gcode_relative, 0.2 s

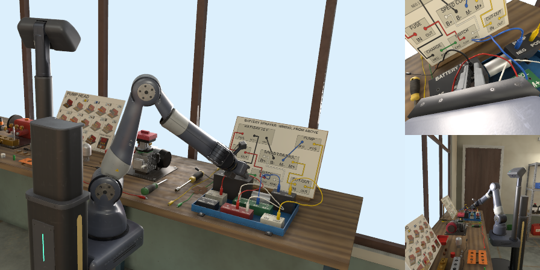R 450 -372 119, 80 -22 -56, -27 -96 0, 11. Base. Camera -975 -823 674, 88 40 -26, 43 -90 7

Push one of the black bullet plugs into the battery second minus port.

G91 G1 X-0.2 Y0.1 Z-7.3 A0.0 B0.0 C0.0 S0.2
